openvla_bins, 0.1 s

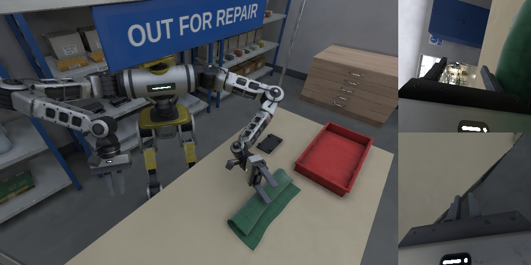R -262 186 632, 11 97 21, -97 15 -17, 18. L 229 194 633, 32 59 -74, 1 78 63, 80. Base. Camera 668, 0 -77 -64

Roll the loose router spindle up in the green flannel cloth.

128 128 128 128 128 128 42 127 129 129 128 128 128 184 128 128 128
